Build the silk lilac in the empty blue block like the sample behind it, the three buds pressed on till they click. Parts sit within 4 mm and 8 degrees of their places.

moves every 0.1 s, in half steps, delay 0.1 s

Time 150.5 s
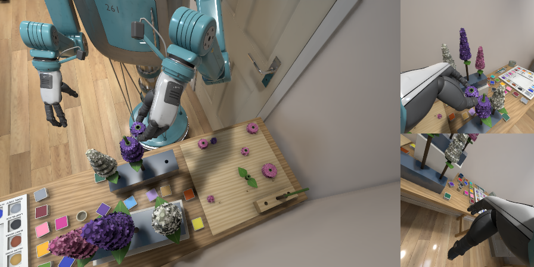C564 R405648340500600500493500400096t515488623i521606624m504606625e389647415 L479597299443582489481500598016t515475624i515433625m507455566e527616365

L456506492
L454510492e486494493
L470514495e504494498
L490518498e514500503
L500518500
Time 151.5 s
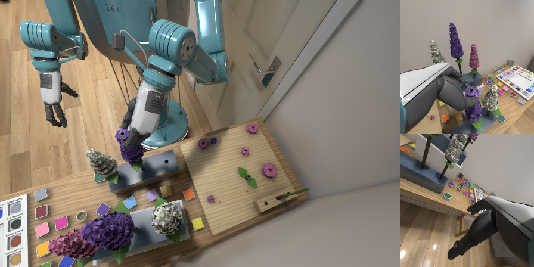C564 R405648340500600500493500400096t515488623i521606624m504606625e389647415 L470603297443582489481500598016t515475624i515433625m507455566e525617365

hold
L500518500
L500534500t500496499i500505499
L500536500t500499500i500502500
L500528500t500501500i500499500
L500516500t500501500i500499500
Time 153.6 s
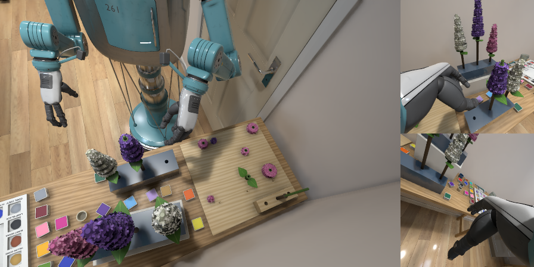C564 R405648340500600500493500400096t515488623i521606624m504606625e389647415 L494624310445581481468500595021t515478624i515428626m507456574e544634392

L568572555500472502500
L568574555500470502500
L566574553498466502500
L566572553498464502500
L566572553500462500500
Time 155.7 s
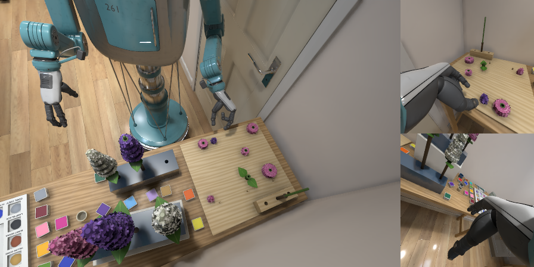C564 R405648340500600500493500400096t515488623i521606624m504606625e389647415 L539672344479577440406500533021t515478624i515428626m507456574e532641455

L484542455e504516456
L486548455e512512454
L489544468e501510466
L495534484t500498500i500504500e493508484
L496518494t500496500i500506500e494504494
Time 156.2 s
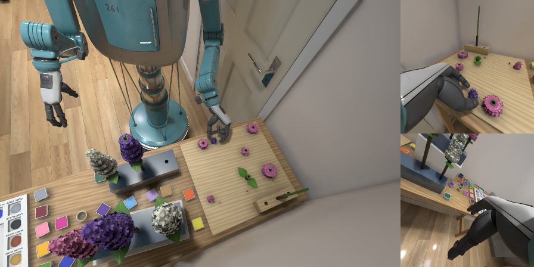C564 R405648340500600500493500400096t515488623i521606624m504606625e389647415 L535682334479577440406500533021t515478624i515428626m507456574e531645445

L500508498t500496500i500507499
L500502498t500496500i500507499
Lt499496500i500506500
hold
Lt500499500i500501500
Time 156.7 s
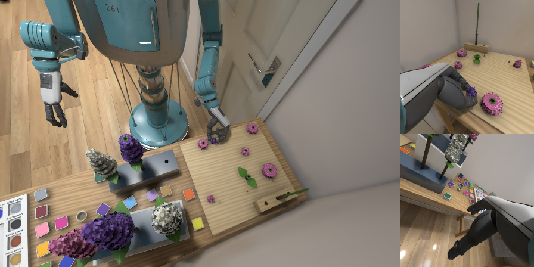C564 R405648340500600500493500400096t515488623i521606624m504606625e389647415 L535684334479577440406500533011t515473624i515437626m507456574e531645444

Lt501494498i501506497m500500499
Lt502488497i502511496m500500497
Lt501487496i502512496
Lt501486496i502512496m500500497
Lm500500497
L500490500t501486496i502513496m500500497
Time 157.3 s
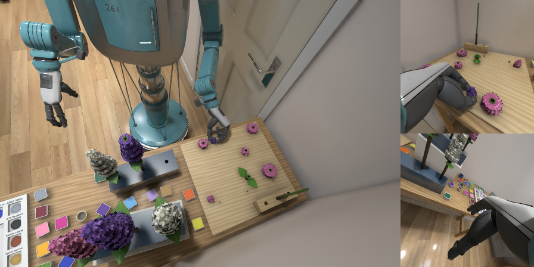C564 R405648340500600500493500400096t515488623i521606624m504606625e389647415 L535684334479577440406500533009t515471624i516438625m507456571e531645444

L500470500m500500497
L494444498500502500500m500500497
L484420491500504500500m500500497e515500485
L469410479500508500500m500500497e511504466
L453414468500512500500e504508450
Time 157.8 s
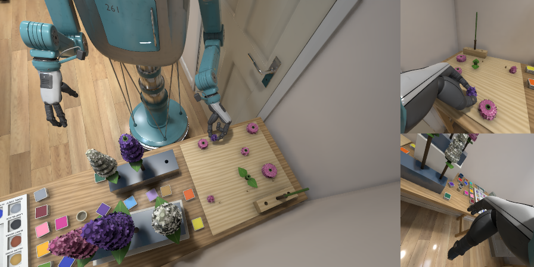C564 R405648340500600500493500400096t515488623i521606624m504606625e389647415 L533671333478577440406500535009t515471624i515438625m507456566e533645441

L443418464500516500500t502486496m500499498e500508438
L439420462500518500500e499508430
L439420462500522500500e499504422
L440420460500524500500e499500416
L442420460500528500500
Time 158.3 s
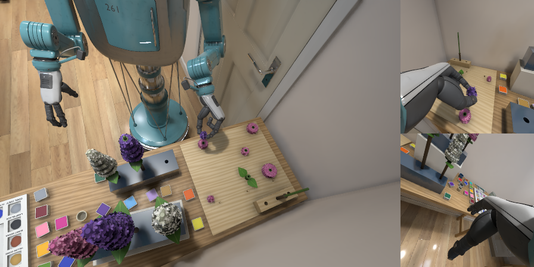C564 R405648340500600500493500400096t515488623i521606624m504606625e389647415 L518650323469577444413500549009t516471624i515438625m507455563e533647421

L442420460500530500500
L439418462500532500500
L439420462500534500500
L442422460500536502500
L444422460500536502500
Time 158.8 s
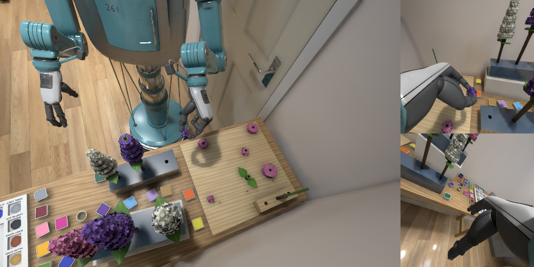C564 R405648340500600500493500400096t515488623i521606624m504606625e389647415 L503631314456577454428500569009t516471624i515438625m507455563e531643402

L445424462500536500500
L447428464500538500500e493452420
L449432466500538500500
L453434466500538502500
L457442470500534502500
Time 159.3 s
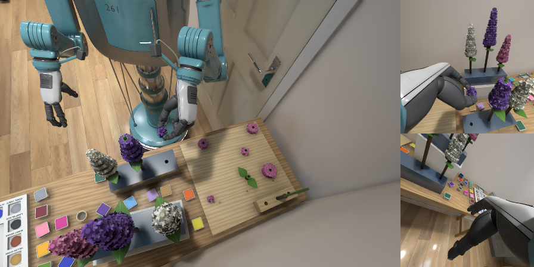C564 R405648340500600500493500400096t515488623i521606624m504606625e389647415 L489611304444578472455500589009t516471624i515438625m507455563e529632379

L465452475498528500500
L471462479498524500500
L477468483500520502500
L484478489500512502500
L494490496500506500500
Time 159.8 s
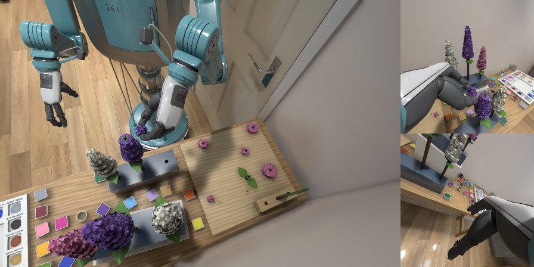C564 R405648340500600500493500400096t515488623i521606624m504606625e389647415 L479599299438577487479500598009t516471624i515438625m507455563e525621368

hold
hold
hold
hold
L478502497
L458504494e490494494
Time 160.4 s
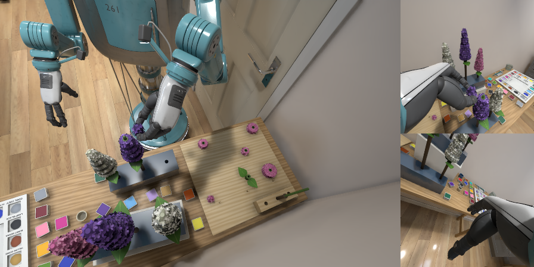C564 R405648340500600500493500400096t515488623i521606624m504606625e389647415 L479598298437577489482500598009t516471624i515438625m507455563e525619367

L452510494e498492494
L462516495
L478520497
L492520500
L498514502
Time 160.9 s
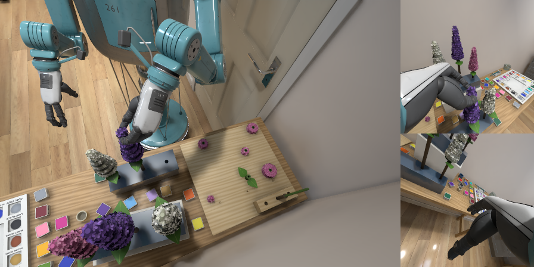C564 R405648340500600500493500400096t515488623i521606624m504606625e389647415 L469601297438577489482500598009t516471624i515438625m507455563e523619366

hold
L500500500
hold
hold
L500504500
L500510500
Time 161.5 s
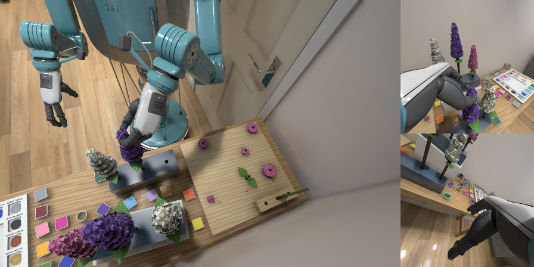C564 R405648340500600500493500400096t515488623i521606624m504606625e389647415 L469603297437577489482500598009t516471624i515438625m507455563e523620367

L500514500
L500514500
L500514500
L502516500
hold
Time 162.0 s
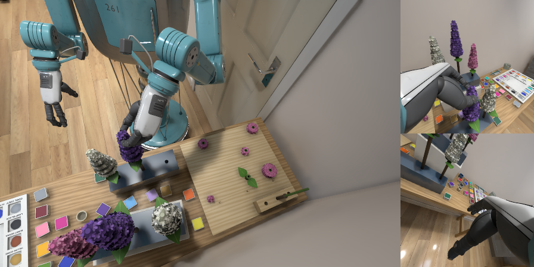C564 R405648340500600500493500400096t515488623i521606624m504606625e389647415 L469605297437577488482500598009t517471624i516438625m507455563e523622368

L500512498
hold
hold
hold
L500504500t499493499i501507498
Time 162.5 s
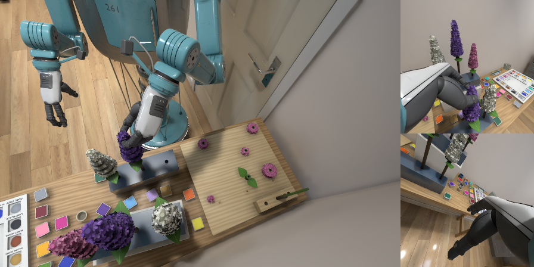C564 R405648340500600500493500400096t515488623i521606624m504606625e389647415 L469605297437577488482500598009t518471624i516438625m507455563e523622368

L500496500t499500500i500501500
Lt500501500i500499500
Lt500501500i500498500
Lt500501500i500498500
Lt500502500i500498500
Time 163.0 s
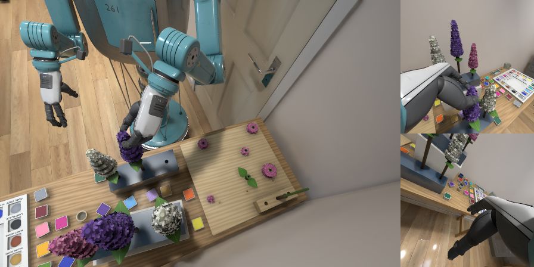C564 R405648340500600500493500400096t515488623i521606624m504606625e389647415 L469605297437577489482500598013t518473624i515436625m507455563e523621368

Li500498500
L510496502i500497500m500501503
L532492505t499501500i500497500m500501506
L560498506500496500500t498499500i500501500m499501510
L586510505498488502500t498494499i500507499m499500507
L600526502498480502500t498499500i499500500m499500505
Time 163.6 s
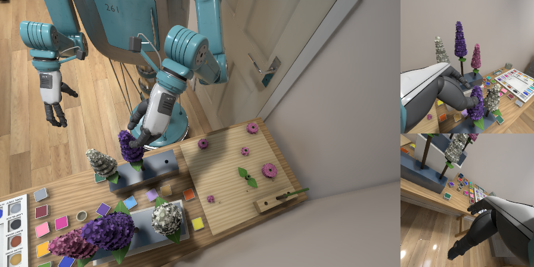C564 R405648340500600500493500400096t515488623i521606624m504606625e389647415 L476604298437577488481500598015t517475624i515433625m507456569e527622369

L600540498498474502500t500494499i501505499m500500501
L598550494500472500500t500501501i500498501m500500501
L598554494500470500500t500498500i500503500
L598554494498470502500t499502501i499497501m500500501
L598552494498468502500
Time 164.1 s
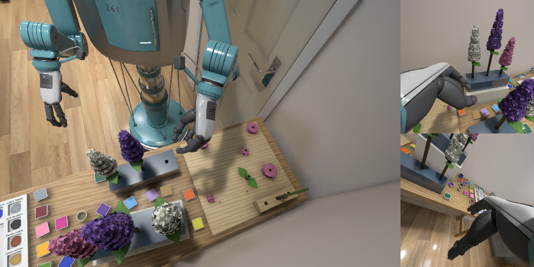C564 R405648340500600500493500400096t515488623i521606624m504606625e389647415 L502614297441576473459500591010t516471624i516436625m506457574e539629381

L596552492498468500500e528518549
L596552492498470500500
L598552492498470502500
L598552494498468502500
L596554494498468502500
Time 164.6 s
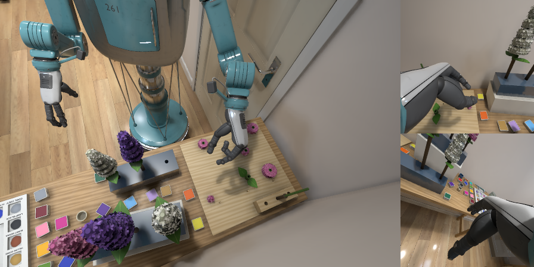C564 R405648340500600500493500400096t515488623i521606624m504606625e389647415 L528628295449574456436501577012t515472625i515434626m506457574e545635394

L594554492498470500500
L596552492500470500500
L596552492500468502500
L596552492498468502500
L594552492498468500500
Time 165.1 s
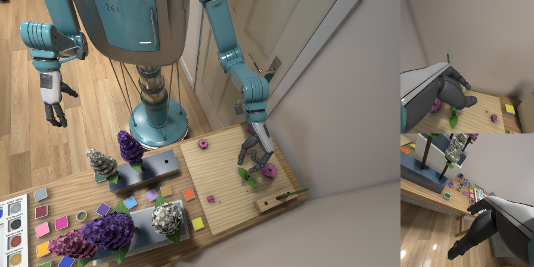C564 R405648340500600500493500400096t515488623i521606624m504606625e389647415 L556643292464573442416500554012t515472625i515434626m506457574e545637401

L596552492498468500500
L596552492498470500500
L592550492498470502500e501492482
L588548491498470502500e501488476
L578542493498474500500
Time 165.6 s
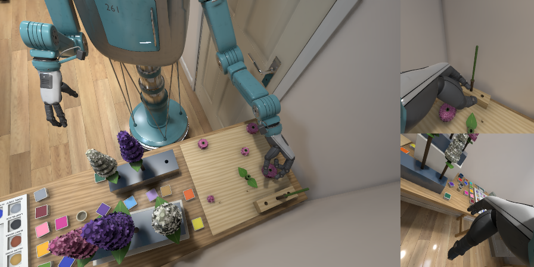C564 R405648340500600500493500400096t515488623i521606624m504606625e389647415 L580655290478572434405500531012t515472625i515434626m506457574e545637399

L560534494498480500500
L538520495500486500500
L516508497
hold
hold
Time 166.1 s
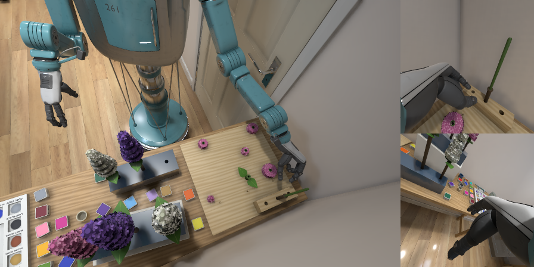C564 R405648340500600500493500400096t515488623i521606624m504606625e389647415 L594663289488571431401500516012t515472625i515434626m506457574e545634393

L500498500
hold
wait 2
L497510482
L491520464
L488526449
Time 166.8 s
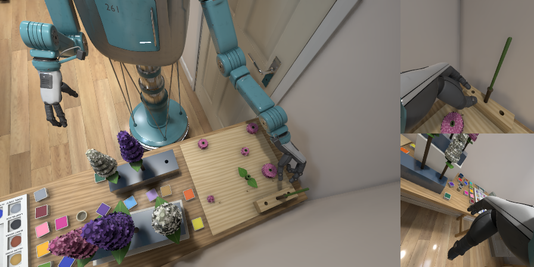C564 R405648340500600500493500400096t515488623i521606624m504606625e389647415 L594663288489571431401500516012t515472625i515434626m506457574e544634392

L488526447
L490520454
L493510466t500496500i500504500
L497504482t500494500i500506500
L498502494t500494500i500507500
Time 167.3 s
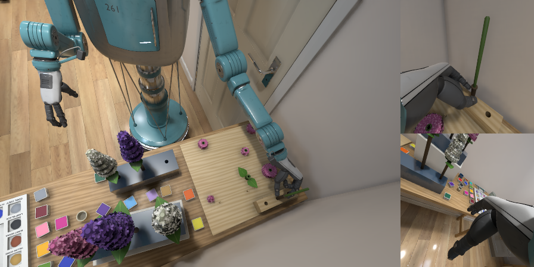C564 R405648340500600500493500400096t515488623i521606624m504606625e389647415 L591668276488571431401500516011t515472625i515435626m506457574e542626379

Lt500495500i501507500
Lt500495500i501507500
Lt500497500
L500500500t501494498i501507497m500500499
Lt501488496i502512495m500500497
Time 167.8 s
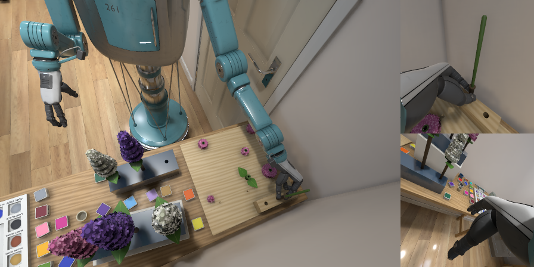C564 R405648340500600500493500400096t515488623i521606624m504606625e389647415 L591669275489571431401500516002t515466625i516443627m506457574e541625378

Lt502483493i503516493
Li503515494m500500497
Lt502483494i503516494m500500497
Lm500500497
L500488498m500500497
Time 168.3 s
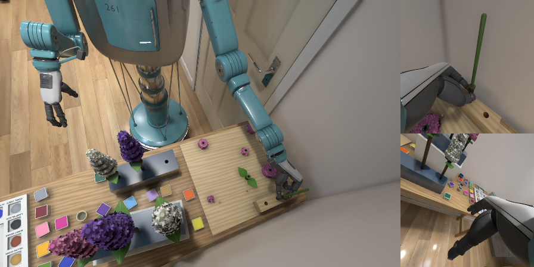C564 R405648340500600500493500400096t515488623i521606624m504606625e389647415 L591669275489571431401500516000t515465624i517444626m506456570e541625378

L500468500
L498450504m500500497
L496438512
L483436527498504500500m500500497
L460442550498510500500e504546562
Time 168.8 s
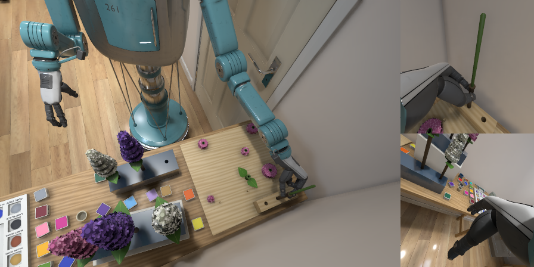C564 R405648340500600500493500400096t515488623i521606624m504606625e389647415 L591659276489571431401500516000t516464624i517443626m506456566e542627380

L432458555500520500500m500499498e503548570
L410478543500532500500e504538562
L399494530500538500500e502528552
L395500524502540500500
L395500524500542500500
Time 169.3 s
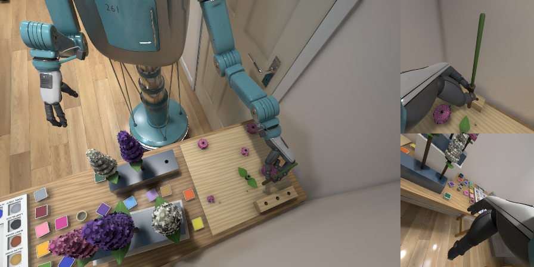C564 R405648340500600500493500400096t515488623i521606624m504606625e389647415 L569650288473571435408501539000t516464624i517444626m506455564e542638398

L395498524500542502500
L395498522500542502500
L395498522500542500500
L395500522500542500500
L395500522500540500500
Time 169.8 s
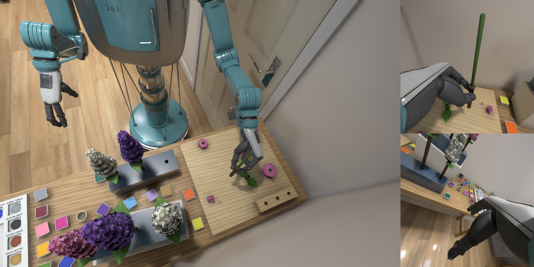C564 R405648340500600500493500400096t515488623i521606624m504606625e389647415 L544650293453571447425501567000t516464624i517443626m506455564e542640404

L395498522502540500500
L395498524502540502500e510496500
L397498522500540502500
L397498522500540500500
L403496518500538500500
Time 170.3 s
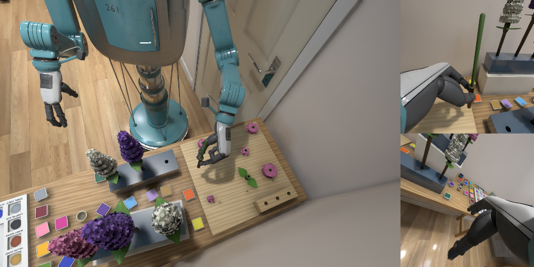C564 R405648340500600500493500400096t515488623i521606624m504606625e389647415 L515649300438571468454500589000t516464624i517443626m506455564e543640406

L415498517500534502500
L433498513500526502500t503484495m500500499
L452498510500518500500
L470498507500512500500
hold
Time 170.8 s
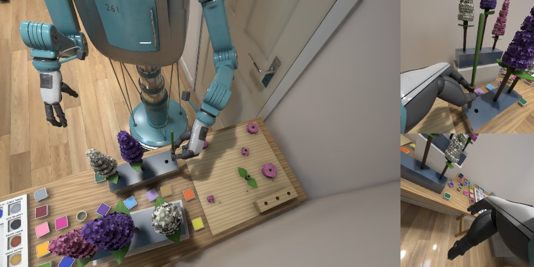C564 R405648340500600500493500400096t515488623i521606624m504606625e389647415 L495649304432571485479500598000t516465624i517444626m506455563e541640402

hold
hold
hold
hold
L488512498502500498500
L478522495
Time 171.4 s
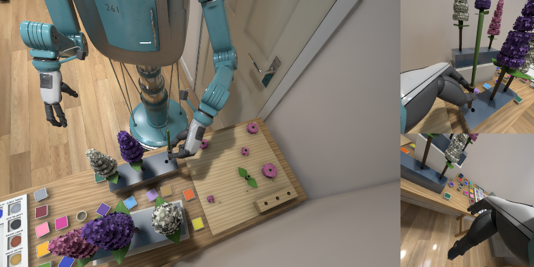C564 R405648340500600500493500400096t515488623i521606624m504606625e389647415 L493649305431571487481500598000t516464624i517444626m506455563e541640401

L480528495502500498500
L488528498502500498500
L494524500
L498518500
L500512500
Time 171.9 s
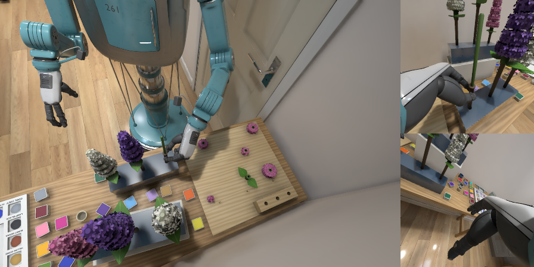C564 R405648340500600500493500400096t515488623i521606624m504606625e389647415 L489655304432573488482499598000t516464624i517443626m506455563e538641401

hold
hold
hold
hold
L500512500
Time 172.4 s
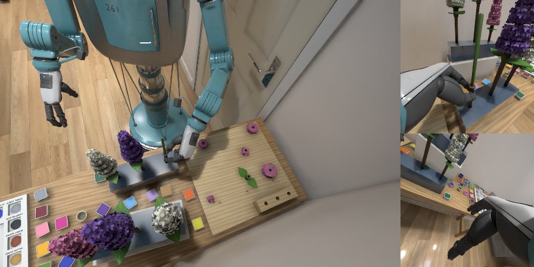C564 R405648340500600500493500400096t515488623i521606624m504606625e389647415 L489657304432573488481498598000t516464624i517443626m506455563e538641401

L500524500
L500536500
L500540500t502488496i501513495
L500536500t501496499i500504499
L500526500t500501500i500499500
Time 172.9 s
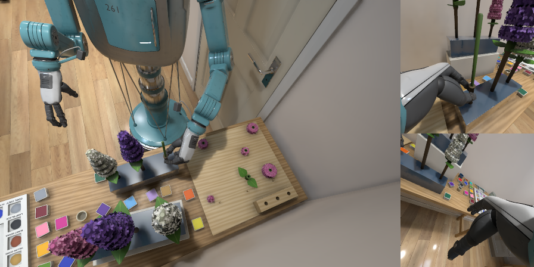C564 R405648340500600500493500400096t515488623i521606624m504606625e389647415 L489663304432573488482498598000t517465624i517444626m506455563e537642403

Lt500501500
Lt499501500i500498500
Lt499502500i500497500
Lt499504500i499494500m500500502
Li499496500
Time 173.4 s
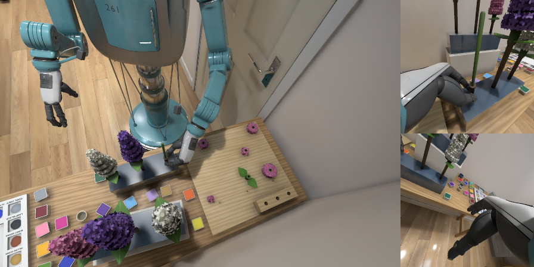C564 R405648340500600500493500400096t515488623i521606624m504606625e389647415 L489667304432573488482499598004t517468625i517441626m506455563e537642403

L500500500t499501500m500501507
Lm500501504
L512498502m500501507
L530494505i499500499m500500505
L558492506500494500500m500500505
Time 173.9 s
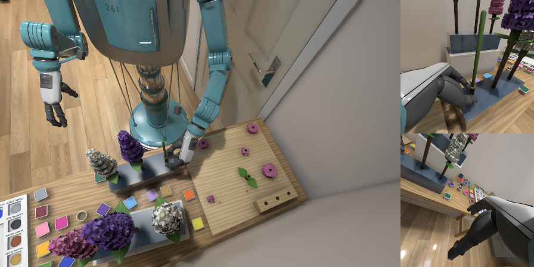C564 R405648340500600500493500400096t515488623i521606624m504606625e389647415 L490666304432573488481498598008t516470625i516437626m506457569e537642404

L582494507500486500500t499499500
L592498508500478498500t500504499i500495500
L590502503500470498500
L586508501502466498500t500504500
L584510499502464498500
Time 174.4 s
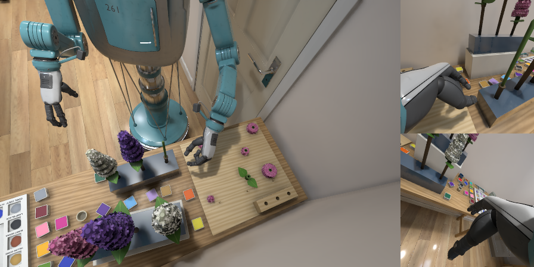C564 R405648340500600500493500400096t515488623i521606624m504606625e389647415 L510666306435573478467499594012t515472624i516434625m506457574e545641411

L584510499500464498500
L582508499500462498500
L582510501502462496500
L582510501502464496500
L582510499502464498500
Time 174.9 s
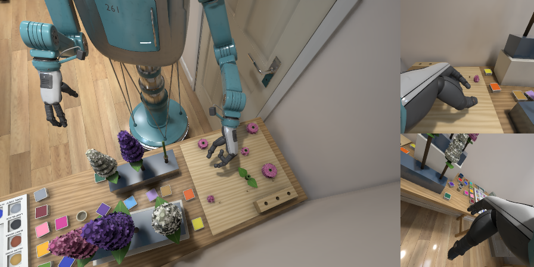C564 R405648340500600500493500400096t515488623i521606624m504606625e389647415 L535668305448575458435498576014t515474625i516432625m506457574e542643417

L582508499500464498500
L582508499500464496500
L582508499502464496500
L580510497502464498500
L578508497500464498500
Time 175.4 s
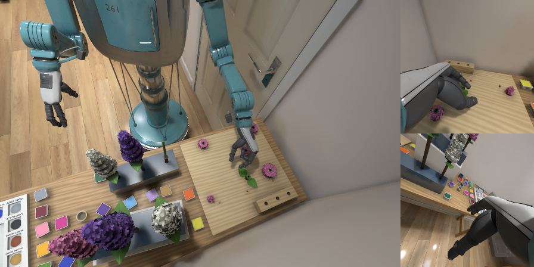C564 R405648340500600500493500400096t515488623i521606624m504606625e389647415 L555670305464576446416499555014t515474625i516432625m506457574e538645416

L566508499500470498500
L548506500500478498500
L528504499502486498500
L512500498
hold
